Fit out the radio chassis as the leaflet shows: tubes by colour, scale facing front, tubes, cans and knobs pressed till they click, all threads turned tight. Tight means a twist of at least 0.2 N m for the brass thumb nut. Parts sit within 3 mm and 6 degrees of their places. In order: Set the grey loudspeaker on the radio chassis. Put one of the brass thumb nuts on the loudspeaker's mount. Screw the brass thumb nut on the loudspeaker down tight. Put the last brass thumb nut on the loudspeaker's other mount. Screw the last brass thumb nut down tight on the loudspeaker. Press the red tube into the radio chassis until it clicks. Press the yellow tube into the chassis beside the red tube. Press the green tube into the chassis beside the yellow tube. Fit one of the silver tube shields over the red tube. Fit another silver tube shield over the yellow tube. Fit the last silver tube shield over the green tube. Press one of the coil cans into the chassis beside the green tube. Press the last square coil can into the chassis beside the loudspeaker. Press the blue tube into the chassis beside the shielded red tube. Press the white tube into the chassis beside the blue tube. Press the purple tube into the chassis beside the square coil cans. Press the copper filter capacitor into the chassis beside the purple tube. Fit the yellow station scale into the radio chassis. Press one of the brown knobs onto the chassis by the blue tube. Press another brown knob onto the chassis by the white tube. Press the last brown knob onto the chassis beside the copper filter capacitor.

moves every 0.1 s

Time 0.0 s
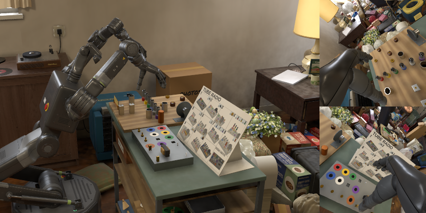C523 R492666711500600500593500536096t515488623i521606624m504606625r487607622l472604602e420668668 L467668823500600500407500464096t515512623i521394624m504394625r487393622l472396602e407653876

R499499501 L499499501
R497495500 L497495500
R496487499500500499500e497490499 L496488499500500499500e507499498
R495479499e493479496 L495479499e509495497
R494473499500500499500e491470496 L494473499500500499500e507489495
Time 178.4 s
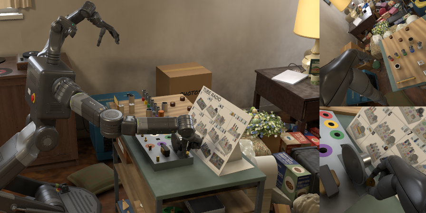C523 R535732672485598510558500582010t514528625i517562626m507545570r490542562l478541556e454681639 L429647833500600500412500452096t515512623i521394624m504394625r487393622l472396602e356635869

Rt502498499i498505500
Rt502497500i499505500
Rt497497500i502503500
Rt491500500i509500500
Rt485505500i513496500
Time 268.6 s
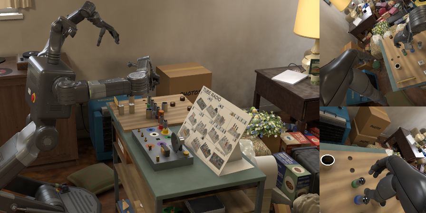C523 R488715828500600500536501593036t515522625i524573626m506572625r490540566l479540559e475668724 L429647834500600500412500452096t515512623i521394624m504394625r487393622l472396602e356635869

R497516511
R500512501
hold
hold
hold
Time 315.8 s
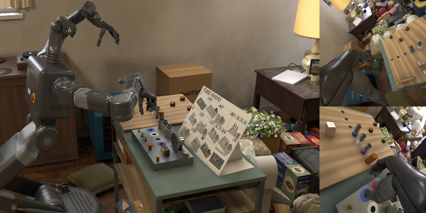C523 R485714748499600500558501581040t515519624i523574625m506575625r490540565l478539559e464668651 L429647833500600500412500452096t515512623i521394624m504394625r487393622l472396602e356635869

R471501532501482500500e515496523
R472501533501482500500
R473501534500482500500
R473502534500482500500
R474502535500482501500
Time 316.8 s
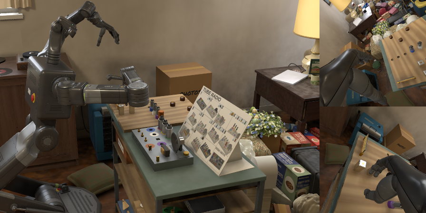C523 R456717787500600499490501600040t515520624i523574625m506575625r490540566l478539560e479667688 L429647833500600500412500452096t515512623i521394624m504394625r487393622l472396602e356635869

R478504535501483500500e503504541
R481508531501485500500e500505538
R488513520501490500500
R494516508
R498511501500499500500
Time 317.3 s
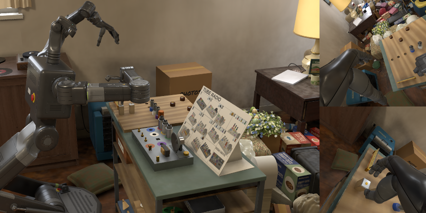C523 R448722801500600499469500595040t515520624i523574625m506575625r490540566l478539560e479671704 L429647834500600500412500452096t515512623i521394624m504394625r487393622l472396602e356635869

R500503499
hold
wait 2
R500499498
R500499497
R500499497
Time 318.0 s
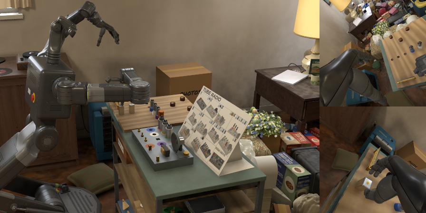C523 R448724801500600499468501595040t515520624i523574625m506575625r490540566l478539560e479672704 L429647834500600500412500452096t515512623i521394624m504394625r487393622l472396602e356635869

hold
hold
hold
R499505500501501500500
R499512501501502500500t500503500i500498500m500498500
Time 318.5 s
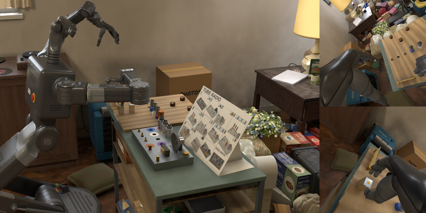C523 R448725801500600500469500595040t515520624i523574625m506575625r490540566l478539560e479672704 L429647834500600500412500452096t515512623i521394624m504394625r487393622l472396602e356635869

R499515500t500505500i500496500m500496500
R500513500i500496500
R500508499t500504500i500496500m501496500
Rt500504500i500496500m501496500
R499499499i500496500m500496500
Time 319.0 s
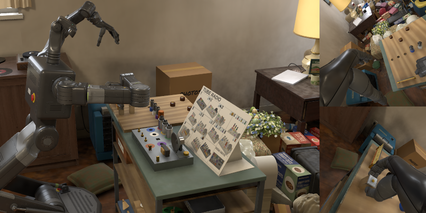C523 R448730801500600500470500595027t515526624i523568625m507568625r490540566l478539560e479676704 L429647833500600500412500452096t515512623i521394624m504394625r487393622l472396602e356635869

Rt500504500i500496500m500496500
Rt500499500i500501500m500496500
Rt500505499i500498500m500499500
Rt501516496i499493498m499495498r500500498l501500498
Rt503526491i499488496m499490495r500500497
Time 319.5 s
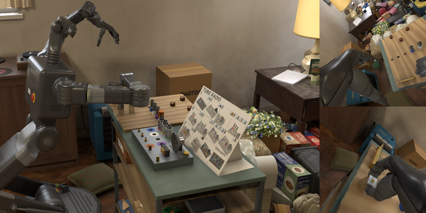C523 R448730801500600500470500595023t515528624i523566625m506566625r490540565l479539559e479676704 L429647833500600500412500452096t515512623i521394624m504394625r487393622l472396602e356635869

R500497499t503528490i498486496m499487495r500500497l501501497
R500488499i498486496m500487495r500500497
R501478497r500500497l501500498
R507471487r500500497l500500498
R514471474r500500497l500500498e501484472
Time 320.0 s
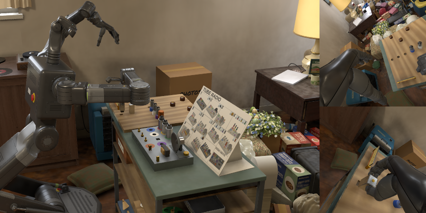C523 R449723799500600500470500595022t515529624i523566625m507566625r490540561l479540555e480672702 L429647834500600500412500452096t515512623i521394624m504394625r487393622l472396602e356635869

R522480462e499489459
R527490455500499500500r500501497l500501498
R528496453
R528497452
R528497453r500501499l500501498
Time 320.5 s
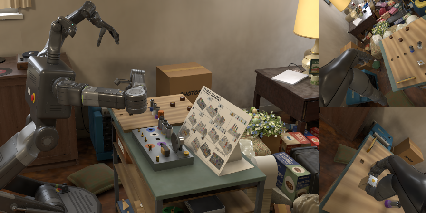C523 R463717776500600501469499595022t515529624i523566625m507566625r490541557l478541553e477671676 L429647833500600500412500452096t515512623i521394624m504394625r487393622l472396602e356635869

R528497453499499500500e485501456
R528496453e484499461
R528496454r499501499e483500464
R528496454e482501467
R529496453500499500500e481500470
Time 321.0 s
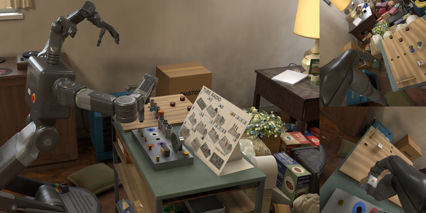C523 R480715748500600501468499595022t515529624i523566625m507566625r490542556l478542551e467672655 L429647833500600500412500452096t515512623i521394624m504394625r487393622l472396602e356635869

R528496453
R527497453
R527497453499499500500
R528497454
R527499456
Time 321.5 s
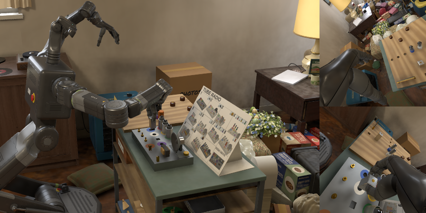C523 R496714723500600501467499594022t515529624i523566625m507566625r490542556l478542551e458672643 L429647833500600500412500452096t515512623i521394624m504394625r487393622l472396602e356635869

R524502460
R515510474
R506516489
R501511497
R499503500
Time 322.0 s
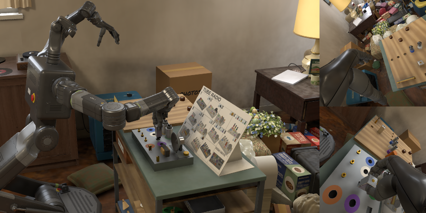C523 R502720713500600501467499594022t515529624i523566625m507566625r490542556l478542551e456673641 L429647833500600500412500452096t515512623i521394624m504394625r487393622l472396602e356635869

hold
hold
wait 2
R499498502
hold
hold
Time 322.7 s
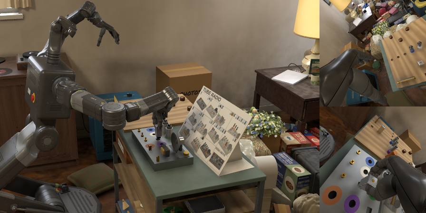C523 R502720714500600500467500594022t515529624i523566625m507566625r490542556l478542551e456673641 L429647833500600500412500452096t515512623i521394624m504394625r487393622l472396602e356635869

R498498501
hold
hold
R499499499501499500500
R498499499502499501500
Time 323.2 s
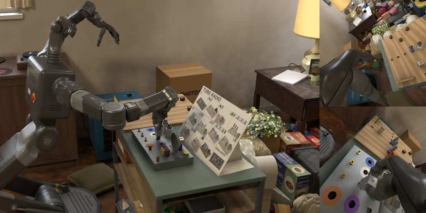C523 R501720714500600500467500594022t515529624i523566625m507566625r490542556l478542551e456673641 L429647833500600500412500452096t515512623i521394624m504394625r487393622l472396602e356635869

R498500499501499502500
R498502499
R498504500
R499504501
R499504501
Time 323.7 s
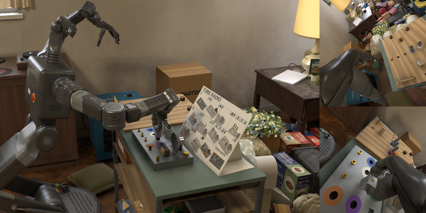C523 R501721713498600502465498594022t515529624i523566625m507566625r490542556l478542551e456674641 L429647833500600500412500452096t515512623i521394624m504394625r487393622l472396602e356635869

R499504500
R499504500
R499504500
R499504500
R499504500
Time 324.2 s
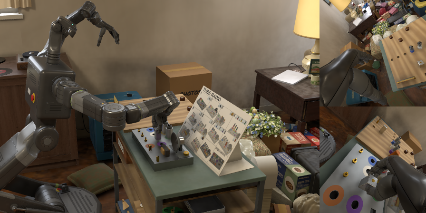C523 R501724713498600502465498594022t515529624i523566625m507566625r490542556l478542551e456674641 L429647833500600500412500452096t515512623i521394624m504394625r487393622l472396602e356635869

R499505500
R499507500500500500500e499498499
R499509500
R498511500
R498511500
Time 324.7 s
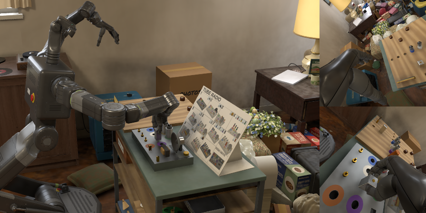C523 R501725714499600503466497594022t515528624i523565625m507565624r490542556l478542551e456674641 L429647833500600500412500452096t515512623i521394624m504394625r487393622l472396602e356635869

hold
hold
Rt502521493i499490497m499491497
R499510500t501507498i500497499m500497499
Rt500499500i500501500m500501500
R499505500t500499500i500502500
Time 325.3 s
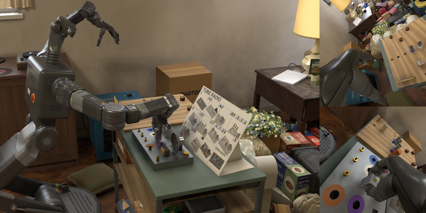C523 R501727714498600502466497594025t515526624i523566625m507566624r490542556l478542551e456674641 L429647833500600500412500452096t515512623i521394624m504394625r487393622l472396602e356635869

R498491499t500499500i500502500m500502500
R498477500m500501500
R497461503500501499500t500497500i500503500m500504500
R495455507500503500500t500493500i500506500m500507500r500500503l500498504
R490466519500510500500m500505500r500499504l500499503
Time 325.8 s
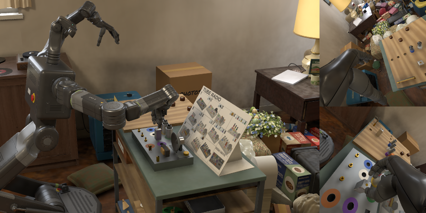C523 R500714715499600502467497594033t515522624i523570625m507571624r490542557l478541552e456672641 L429647833500600500412500452096t515512623i521394624m504394625r487393622l472396602e356635869

R486484532500516500500t500497500m500503500r500498507l501498506
R484496538500518500500m500501501r500500504l501499504
R483501539500519500500i500501500r500500503l500500503e504497504
R482502539500519500500r500500502l500500502e506496506
R482501539500519499500r500500502
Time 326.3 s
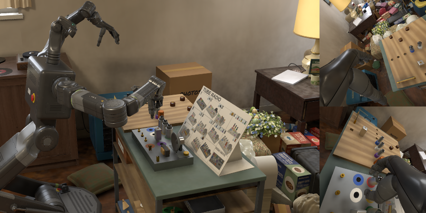C523 R493711734499600502499498600040t515519624i523574625m507574625r490541564l478539558e458670642 L429647833500600500412500452096t515512623i521394624m504394625r487393622l472396602e356635869

R483502538500519500500r500500502
R483502538500520500500l501500501
R483502538500520500500r500499501
R483502538500519500500
R482502538500519500500e521495534
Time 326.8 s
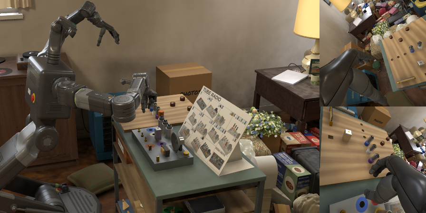C523 R484713754500600501534499594040t515519624i523574625m507574625r490540566l479539559e467669654 L429647833500600500412500452096t515512623i521394624m504394625r487393622l472396602e356635869

R483502538500519499500e522494540
R483502538501520499500e521496545
R483502538501520500500e519498551
R483501538500519500500e517497555
R483503538500519500500e514498559
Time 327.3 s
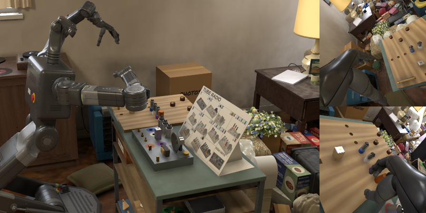C523 R476714773501600501562499578040t515519624i523574625m507574625r490540566l479539559e477667678 L429647833500600500412500452096t515512623i521394624m504394625r487393622l472396602e356635869

R483503538500519500500e509498562
R483502538500519500500e504498563
R483502538500519500500e499499563
R483502537500520500500e494500562
R484504536500519500500e489502559
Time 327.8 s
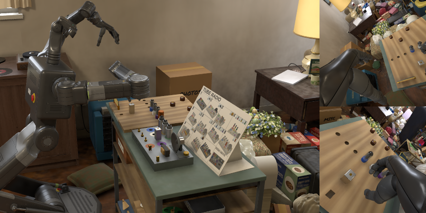C523 R467716796500600500588499548040t515519624i523574625m507574625r490540566l479539559e478666712 L429647833500600500412500452096t515512623i521394624m504394625r487393622l472396602e356635869

R485508532500517500500e487505552
R490514521500511500500
R496517509500505500500
R499511501
R499504499
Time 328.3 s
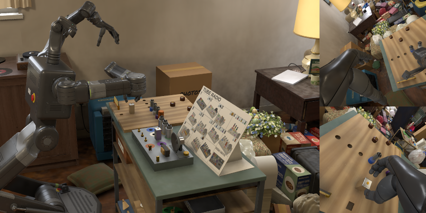C523 R462723806500600500595500532040t515519624i523574625m507574625r490540566l479539559e474670727 L429647834500600500412500452096t515512623i521394624m504394625r487393622l472396602e356635869

hold
hold
hold
hold
R501499498
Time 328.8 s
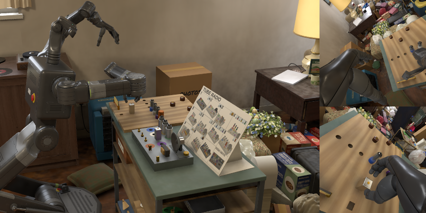C523 R462723806500600500595500532040t515519624i523574625m507574625r490540566l479539559e474670728 L429647834500600500412500452096t515512623i521394624m504394625r487393622l472396602e356635869

R501499497
hold
hold
hold
R501506498500501500500
R501513498500502500500t500502500i500498500m500497500
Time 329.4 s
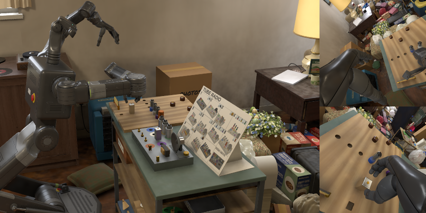C523 R463724806500600500595500532040t515519624i523574625m507574625r490540566l479539559e475671727 L429647834500600500412500452096t515512623i521394624m504394625r487393622l472396602e356635869

R501516499t500504500i500496500m500495500
R500514499t500504500i500496500m500495500
R500508499t500504500i500496500m500495500
Rt500503500i500496500m500495500
Rt500503500i500496500m500495500
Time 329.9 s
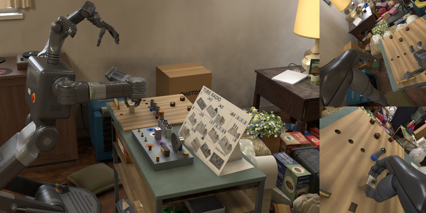C523 R463730806500600500595500531030t515524624i523569625m507568625r490540566l479539559e474675727 L429647834500600500412500452096t515512623i521394624m504394625r487393622l472396602e356635869

Rt500503500i500496500m500495500
Rt500499500i500496500m500500499
Ri500496500
Rt501506499i500499500m499496499
Rt502519495i499495498m499490497r500500498l500500498
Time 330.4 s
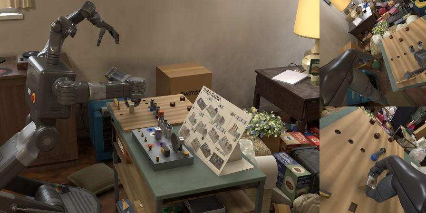C523 R463730806500600500595500531027t515523624i524564625m507566625r490540566l479539559e474675727 L429647834500600500412500452096t515512623i521394624m504394625r487393622l472396602e356635869

R499498498t503528491i499490496m499486495r500500497
R499489498t503528491i498487496m499485494l501500497
R501478497r500500497e501486498
R505468490t502527491r500500497l501501498e504480489
R511463480l500500498e507479478
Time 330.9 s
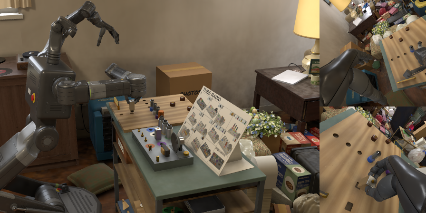C523 R463724805500600500595500531022t515527624i523564625m506564625r490540562l479539556e475670725 L429647834500600500412500452096t515512623i521394624m504394625r487393622l472396602e356635869

R518468467r500500497l500500498e510484464
R523478458e510489454
R525483455r500501497l500501498e508493449
R524483455500499500500e504494448
R524485455e501495446
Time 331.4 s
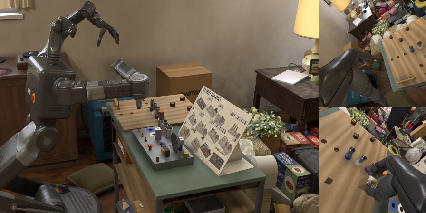C523 R476710783500600500595500531022t515527624i523564625m505564625r490541558l478540553e479664701 L429647833500600500412500452096t515512623i521394624m504394625r487393622l472396602e356635869

R524486455t501527490r500501498l500501498e497496447
R525487454e494499446
R526487454e490499448
R525489454r500502499l500501500e487502450
R525488454e483501450
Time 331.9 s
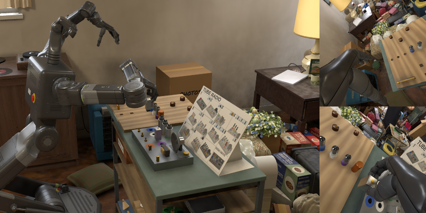C523 R489704759500600500595500531022t515527624i523565625m505564625r490542556l478542551e475663672 L429647833500600500412500452096t515512623i521394624m504394625r487393622l472396602e356635869

R525490454499499500500
R525491454
R525493454
R526493454500500500500
R526494454
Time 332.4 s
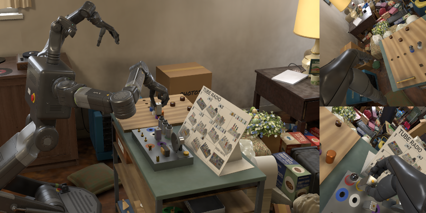C523 R502700737500600500595500532022t515527624i523565625m505564625r490543556l478542551e464665650 L429647833500600500412500452096t515512623i521394624m504394625r487393622l472396602e356635869

R525495453
R524496454
R524498455500499500500
R522509461
R517521469
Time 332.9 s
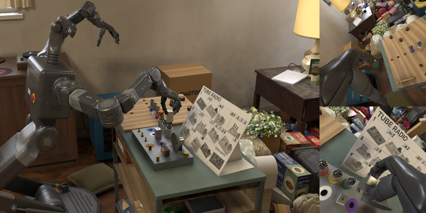C523 R517700710500600500594500534022t515527624i523565625m505564625r490543556l478542551e452668637 L429647833500600500412500452096t515512623i521394624m504394625r487393622l472396602e356635869

R509535482
R502541494t500526491m500485493
R499535500
R498524501
R498511501
